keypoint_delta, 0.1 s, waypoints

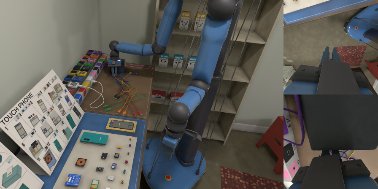R -147 776 1421, 0 100 0, 97 0 24, 11. L 168 679 586, 0 100 0, 50 0 87, 13. Base. Camera 792, 4 55 83, 100 -8 0

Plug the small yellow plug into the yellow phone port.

R495468493511501502490501497 L500500500498500496502500504 B500500500
